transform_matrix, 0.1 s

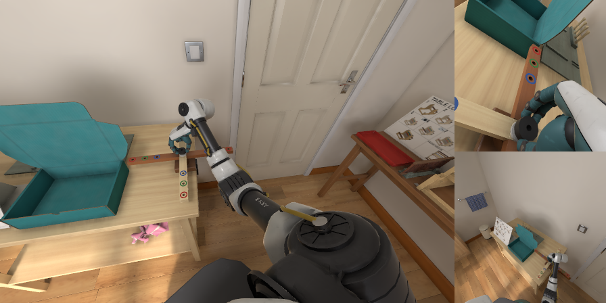R 602 -255 105, -1 0 -100, 63 78 -1, 25, tips 13 27 124, 25 67 126, 6 66 125, -10 40 59, -21 39 53. Base. Head -40 42. Camera 84 -58 622, 53 -47 -70, -64 -77 3
matrix: -0.778 0.629 -0.006 0.602 0.629 0.778 -0.003 -0.255 0.003 -0.006 -1.000 0.105; gripper: 0.025; thumb: 0.013 0.027 0.124; index: 0.025 0.067 0.126; middle: 0.006 0.066 0.125; ring: -0.010 0.040 0.059; little: -0.021 0.039 0.053
base: 0.000 0.000 0.000
head: -0.696 0.734

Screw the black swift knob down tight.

matrix: -0.361 0.932 -0.006 0.602 0.933 0.361 -0.003 -0.254 0.000 -0.006 -1.000 0.104; gripper: 0.010; thumb: 0.017 0.037 0.122; index: 0.023 0.060 0.124; middle: 0.006 0.063 0.124; ring: -0.010 0.041 0.058; little: -0.021 0.040 0.052
head: -0.695 0.733
